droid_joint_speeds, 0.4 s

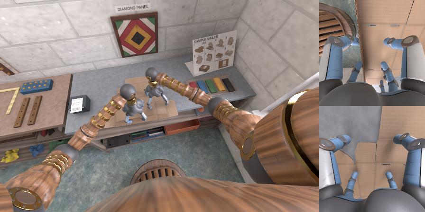R joints 36 43 -82 91 38 -99 -86, 654 -120 847, 1 -8 -100, -70 71 -7, 159, tips 0 -90 179, 90 0 179, -1 89 179, -89 0 179. L joints 44 34 -91 113 34 -108 -77, 528 54 891, 5 1 -100, 72 69 4, 100, tips 0 59 179, 60 1 179, 0 -61 179, -60 0 179. Torso joints 465. Base. Camera 100 -16 1693, 49 -11 -86, -22 -97 0

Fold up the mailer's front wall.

[0.00, 0.00, 0.00, 0.01, 0.00, 0.00, 0.00, 0.14, 0.000, 0.000, 0.000, 0.000, 0.000, 0.000, 0.002, 0.004, 0.001, 0.000, 0.000, 0.000, -0.23, 0.21, 0.13, -0.36, 0.25, 0.19, -0.01, 0.56, 0.000, 0.000, 0.000, -0.003, 0.000, -0.002, -0.004, 0.002, -0.002, 0.000, 0.000, 0.000, 0.000, 0.000, 0.000, 0.000]
